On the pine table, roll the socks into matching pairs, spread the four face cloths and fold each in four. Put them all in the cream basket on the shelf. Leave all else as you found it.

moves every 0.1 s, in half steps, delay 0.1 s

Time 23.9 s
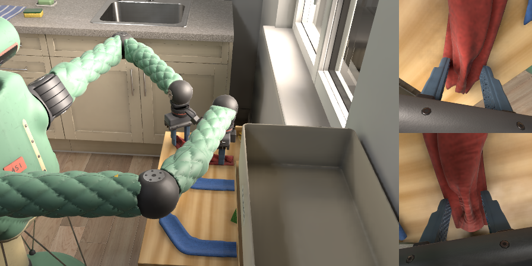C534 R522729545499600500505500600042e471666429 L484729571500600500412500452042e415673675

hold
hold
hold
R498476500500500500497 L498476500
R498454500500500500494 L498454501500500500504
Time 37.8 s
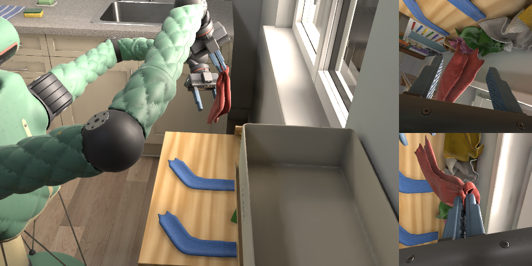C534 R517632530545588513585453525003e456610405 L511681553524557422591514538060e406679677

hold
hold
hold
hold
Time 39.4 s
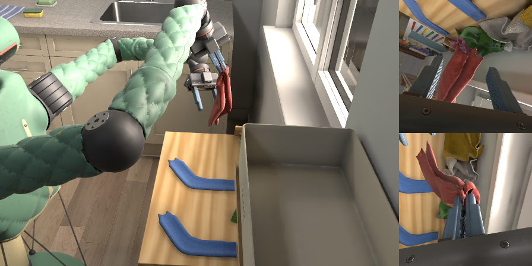C534 R517632530545588513585453525003e456610405 L511681553524557422591514538060e406679677

L501504486500498502500
L504512474499498506500
L507518463498498508500
L508518457498496508500
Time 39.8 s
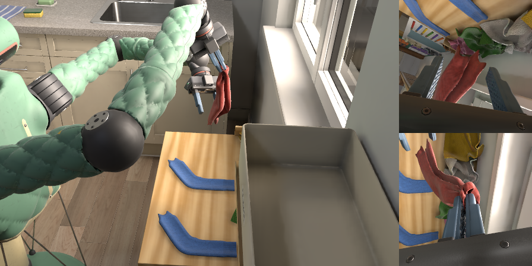C534 R517632530545588513585453525003e456610405 L512684549522557421590518539060e410676677

L509522455498496508500
L508520457498496508500
L507516465498496508500
L505512472499498506500
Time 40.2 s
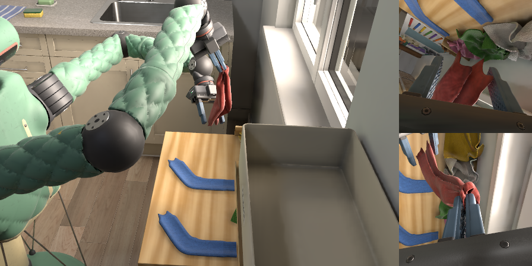C534 R517632530545588513585453525003e456610405 L514688541521558421588523541060e415672675

L502506484
hold
hold
hold
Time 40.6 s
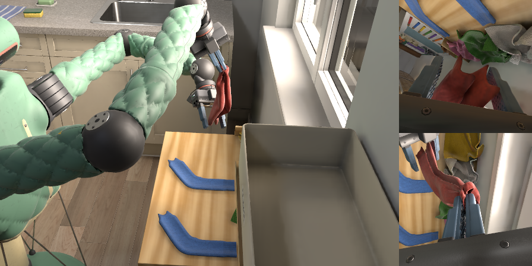C534 R517632530545588513585453525003e456610405 L515690538521558421588525541060e419670674

hold
L500492500500498500490
L501488502500498500480
L503486503500500500500
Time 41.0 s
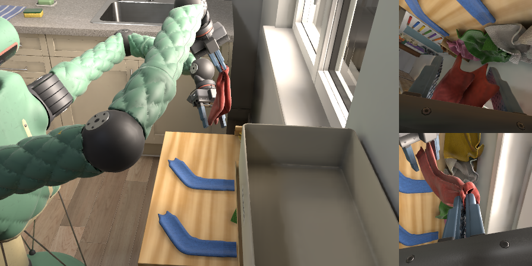C534 R517632530545588513585453525003e456610405 L515689539521558421587525542060e419670674

L503488503
L502490500
hold
hold
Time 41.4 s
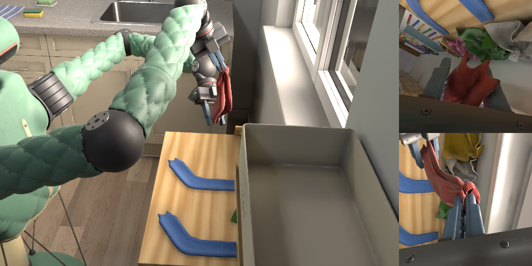C534 R517632530545588513585453525003e456610405 L516688539521558421587525542040e419669674

L496496499500500500490
hold
L499496498
hold
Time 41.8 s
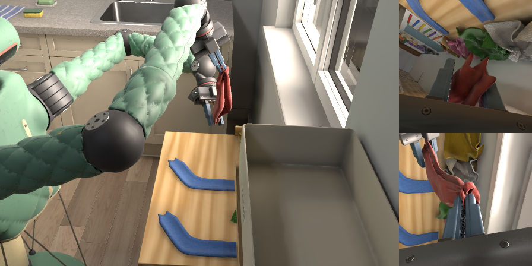C534 R517632530545588513585453525003e456610405 L516688539521558421587525542030e419669674

hold
L496496499500500500490
hold
L498496500500500500490
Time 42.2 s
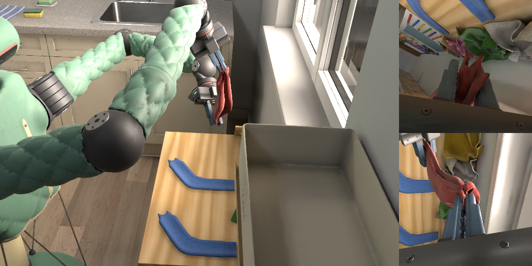C534 R517632530545588513585453525003e456610405 L516688539521558421587525542020e419669674

hold
hold
L497496497500500500490
hold
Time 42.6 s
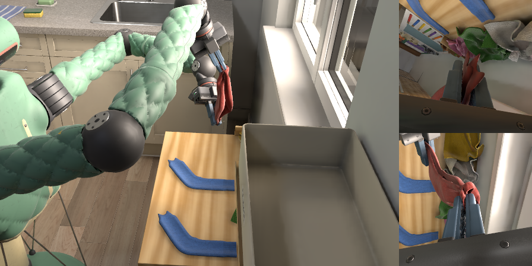C534 R517632530545588513585453525003e456610405 L516688539521558421587526542004e419669674

hold
hold
hold
L499496498
R498498500500498500500 L499494498501500496500
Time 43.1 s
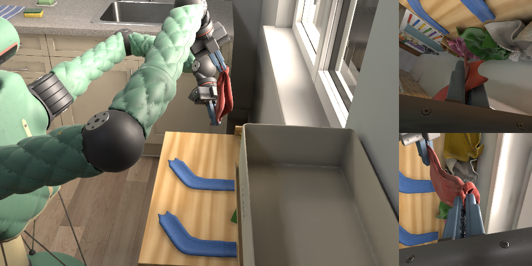C534 R517632530545588513585453525003e456610405 L516687539521558421587526542004e419669674

R501498502500496502500 L499492496504500484500
R506498508499496504500 L501490496507500471500
R511498513497496505500 L501488494509500463500
R513498515497494505500 L501488494509500463500
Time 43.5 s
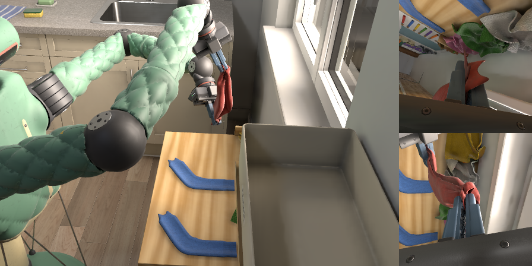C534 R519632531542590514585455527003e456611406 L517686539529557423590512542004e418670674

R514500518497494505500 L502486492509500463500
R515500516497496505500 L502486492509502463500
R515500516497496505500 L500486492507502463500e494510501
R514500518497494505500 L502486492507502463500e492514500
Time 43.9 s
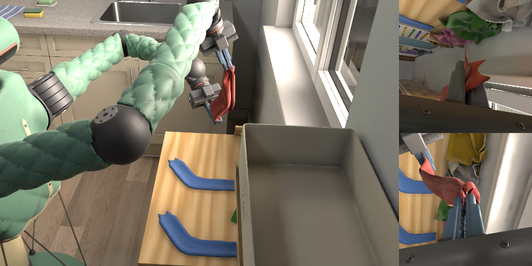C534 R522633535538592512586460531003e458612412 L518684537543552426590485541004e416671675

R514500520497494505500 L500486492509502465500
R511502521497494505500 L500484492509502465500
R512504519497494505500 L500486492509504465500
R512504519497494505500 L500484492509504465500
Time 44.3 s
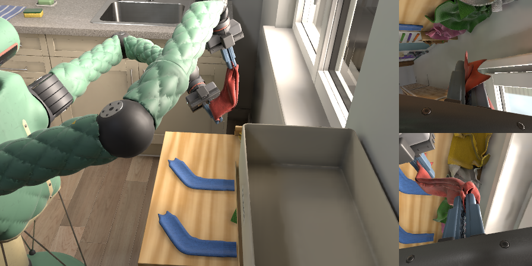C534 R526634539533594511587465536003e459613419 L519682536554544428584461538004e415673675

R511506521499496506500 L500484492509504465500
R509506523499496506500 L499486494508504467500
R507506522497494505500 L498486491508504467500
R505506522497494505500 L498486491508504467500
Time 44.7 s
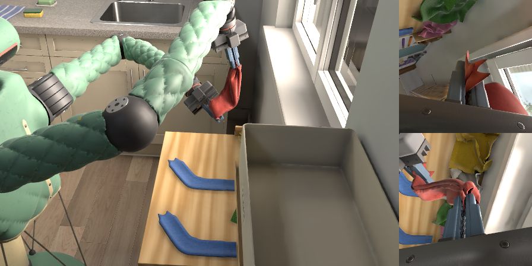C534 R529636544528595511587470539003e460615426 L519680535561534429573440533004e413674676

R505510522497494505500 L498484491508506467500
R503510521497496505500 L498484491510506467500
R503512521497496505500 L498488491514504468500
R502514519497494505500 L498492489515504471500
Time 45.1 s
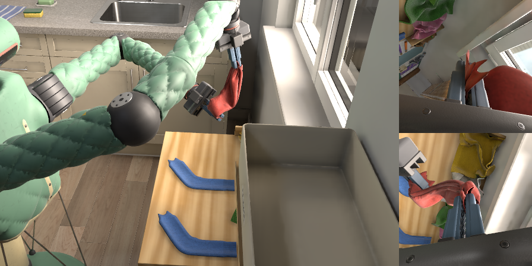C534 R530638549524597509587475543003e461616434 L519677533565524428557422526004e413674676

R503518515496494507500 L498492489518504469500
R503518513496496507500 L500490490519504472500
R503518513497496505500 L500490492520504470500
R501518513497494505500 L498490491518504469500
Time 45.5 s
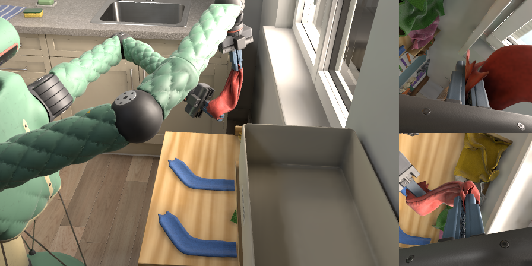C534 R532643553519598507586480547003e462618440 L520676532568520429540409513004e414674676

R502520511497494505500 L498492489518504469500
R502520509499494506500 L498490489519504472500
R500522508499494506500 L498490489519504472500
R498522510496496507500 L498492489517504471500
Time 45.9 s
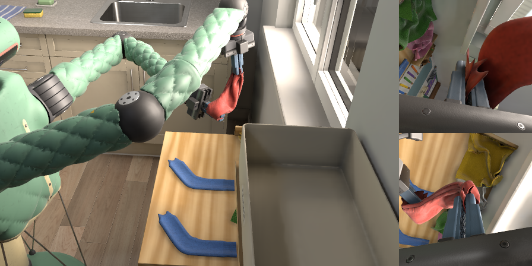C534 R533648556513599506585485551003e463622445 L520675530569514429517402498004e416672675

R498522508496496507500 L498492489517504471500
R499522504497494505500 L498492491519502472500
R502524499497494505500 L496490491519502472500
R501524496497494505500 L497490489517504471500
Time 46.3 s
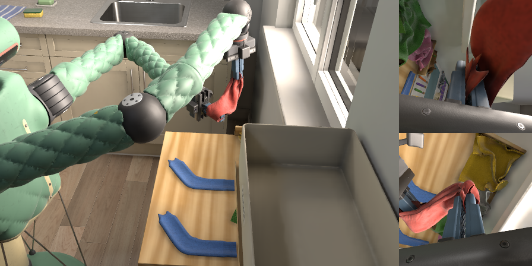C534 R533653557509599504583490554003e463625448 L520674528570509429499401486004e417672675

R501524494496496507500 L498490489517504471500
R501522494496496507500 L498490491519504472500
R500522492497496505500 L498490491519504472500
R498524491497494505500 L496490491518504469500
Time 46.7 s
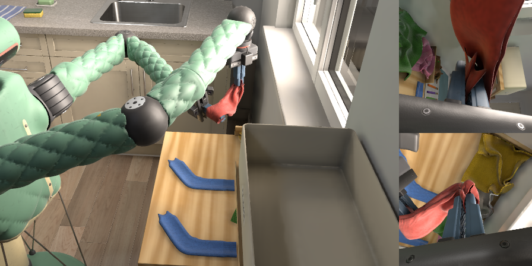C534 R534659556504600502582495557003e464628450 L520673526570505428479406474004e419671674

R498524489499494506500 L497490489518504469500
R497522489499496506500 L498490491517502473500
R496512491497496503500 L497492495512502484500
R497502497498498501500
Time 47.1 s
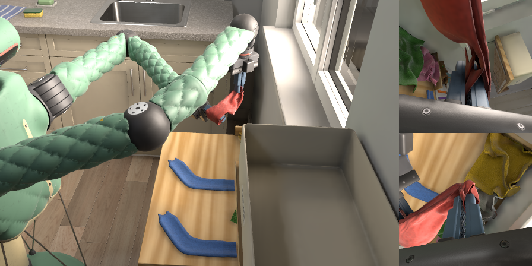C534 R534664554500600500580500560003e465631450 L520672524568500427461416464004e420670673

L496494499500500498500
R496496499
hold
hold
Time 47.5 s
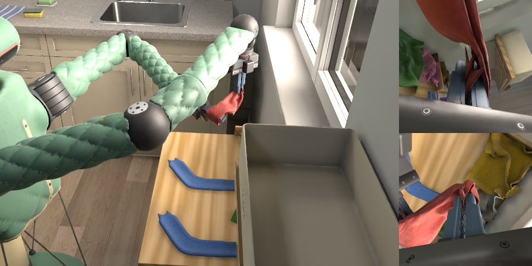C534 R534664555500600500580500560003e465632450 L520672524568500427460416463004e421670673

R497498497
R495506497
R495516497
R493520494
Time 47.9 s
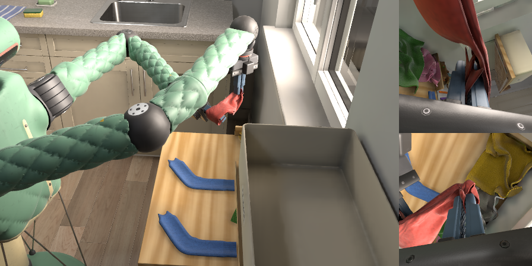C534 R534666554500600500580500560003e465633449 L520672524568500427460416463004e421670673

R493520494502500500510
R493514494502500500508
R493510496500500500519
R494506499
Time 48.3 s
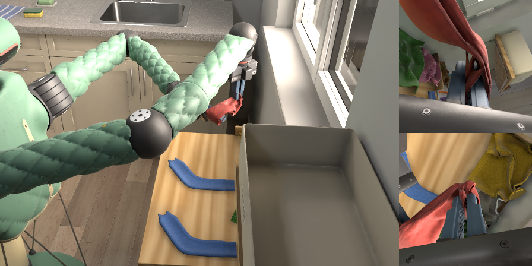C534 R533670553500600500580500560012e466635447 L520672524568500427460416463004e421670673

R494506499500500500522
R495504497
R497500495500500500504 L498494500503500497500
R498488493 L500486498510502486500
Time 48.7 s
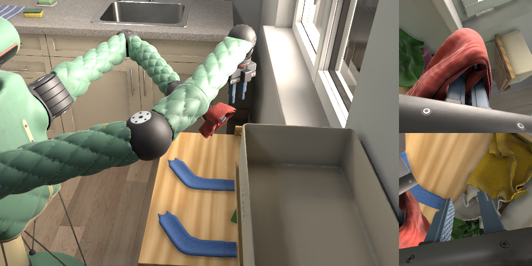C534 R533672553500600500580500560038e466635446 L520672524568500427460416463004e421670673

R499474494500500500504 L501480496514502475500
R501456494 L499484494517502471500
R503444495500500500504 L497490495518500469500
R504436493e488470534 L495494497520500470500
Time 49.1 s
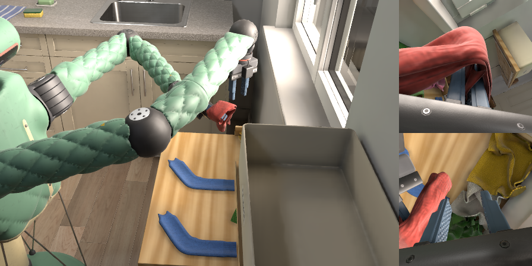C534 R534666552500600500580500560046e466633446 L521670524567496426446428456004e421669673

R504438491500500500505e482456533 L495494497519500472500
R502440490e482458531 L495494495517500471500
R500448490500500500503 L495494495518500469500
R499466487502502500500 L495496497520500470500
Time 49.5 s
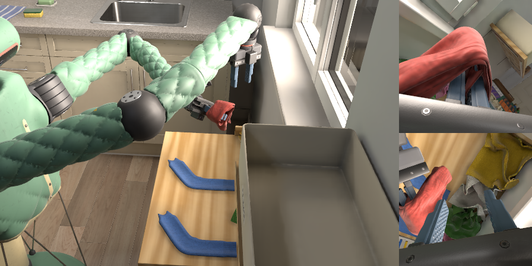C534 R535654551500600500580500560053e462623449 L521670523566491425433448447004e422669673

R498474483504504501503 L497496497519500472500
R495476478506506501500 L495494495517500471500
R492476473505508503503 L493492494518500469500
R493478468505506503500 L493494494518500469500
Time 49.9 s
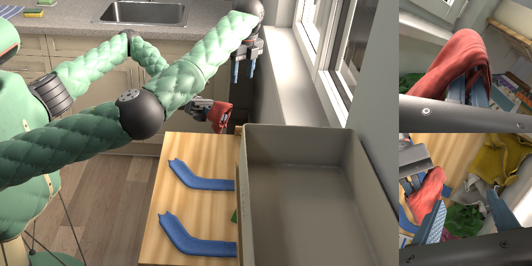C534 R535648546498600503583500556059e462621444 L520670522563487423424473441004e422669673

R492480465503506503504 L495494495518500469500
R492480463503506503500 L495496495518500469500
R493480461505506503503 L495496495520500470500
R491482459505506503500 L493494494520498470500
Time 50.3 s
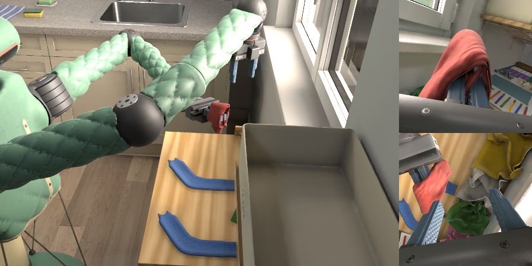C534 R534645540496600506585500553067e462620439 L520670522560484422420495440004e423669672

R492484457505506503503 L493494494518498469500
R492484457503506503500 L493496494518500469500
R491486459504508501504 L495496495518500467500
R493486461504508501500 L495496495518500467500
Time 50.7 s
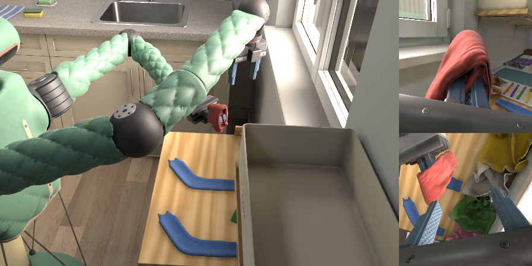C534 R533642531495599510587500549073e462620427 L520670521556482420423524441004e423669672

R492486463505506503503 L493496494518500467500
R494488466505506503500 L493496494518500467500
R493490471505506503503 L495496495518498469500
R494490476505506503500 L496496493518498467500
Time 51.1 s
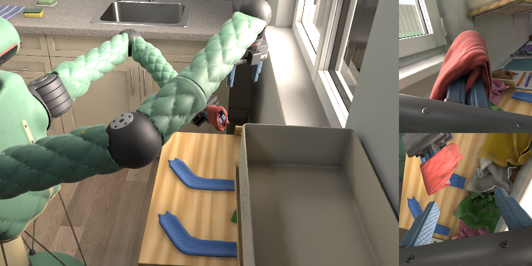C534 R532640524494599513589500545080e462620420 L519670521552480417430546445004e423669672

R494492482503506503500 L496496493518500469500
R496494491 L495498495513500481500
hold
R496496499
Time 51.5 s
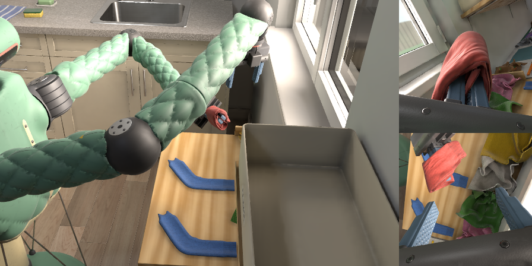C534 R532639522493599515591500542079e462621416 L519670520550480415440562450004e424669672

hold
hold
hold
hold
L495494497
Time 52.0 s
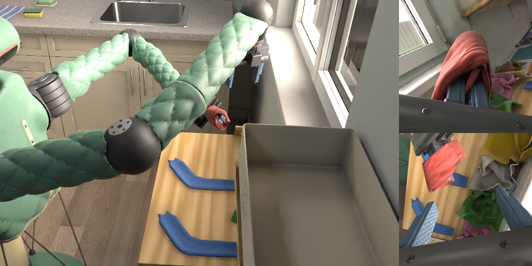C534 R532639521493599515591500542079e462621416 L519670520550480416440562450004e424669672

hold
hold
L497496495
hold
L499498498497500505500
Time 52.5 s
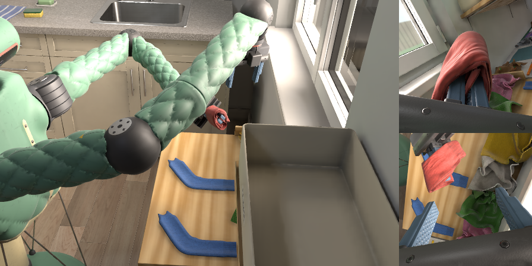C534 R532639522493599515591500542079e462621416 L519670520550480416440562450004e424668672

L499502498491500518500
L499504498487498530500
L499504498486496534500
L500502498486498534500
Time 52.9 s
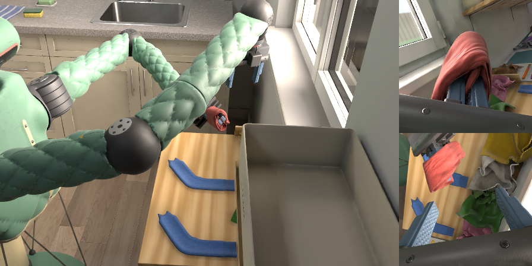C534 R532639522493599515591500542079e462621416 L519671520552481417433551446004e424669672

L500502498486498532500
L500504498484498533500
L499504498484496533500
L499504498486496534500
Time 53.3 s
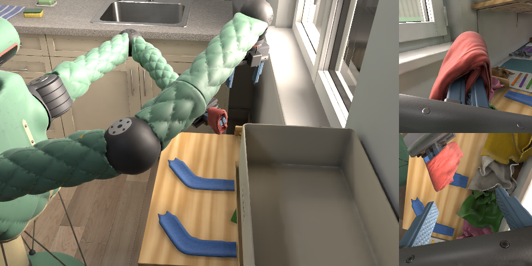C534 R532639522493599515591500542079e462621416 L520673520558486420424524440004e424669672

L499504498486498534500
L500504498486498534500
L500504498486498534500
L498504500486496534500
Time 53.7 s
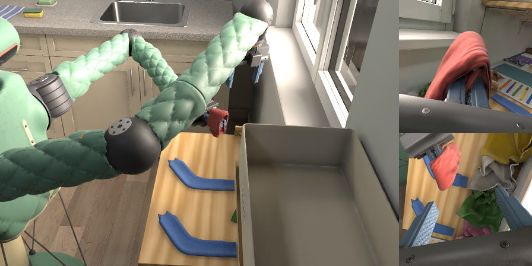C534 R532639522493599515591500542079e462621416 L520675520562491422422503438004e424668672

L498504500486496534500
L498504500486496534500
L499506498488498534500
L498506500488498534500
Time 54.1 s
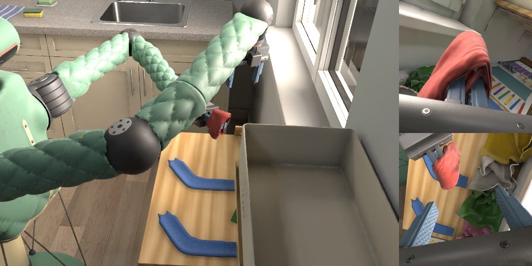C534 R532639522493599515591500542079e462621416 L521677520565499424426477437004e424668672

L500506500488496534500
L500508500495496530500
L498516500509496523500
L498522500518498519500
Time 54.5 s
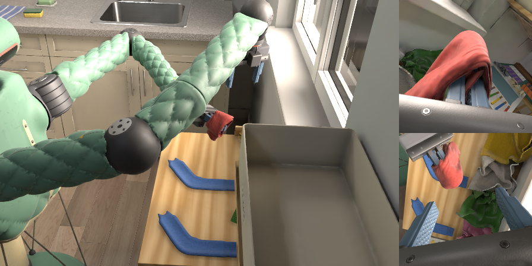C534 R532639522493599515591500542079e462621416 L521679520566509425435456438004e425667672

L496524499524500520500
L496524501524504520500
L494524501523510522500
L492524498521516522500
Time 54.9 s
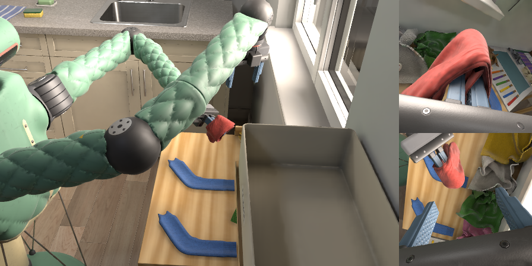C534 R532639522493599515591500542079e462621416 L521685521562532428441458431004e427665671

L491518496516514518500
hold
L495500497501502502500
hold
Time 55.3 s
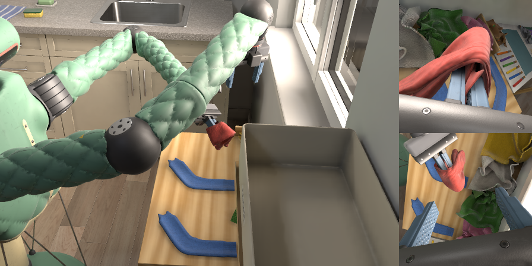C534 R532639522493599515591500542079e462621416 L520689520553544427440458431004e429663670

hold
hold
hold
hold
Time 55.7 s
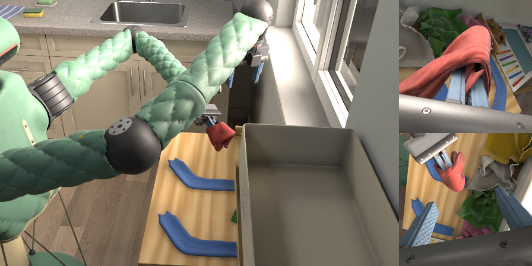C534 R532639522493599515591500542079e462621416 L520689520552544427440458432004e429664670

L498498500
hold
hold
L498496500
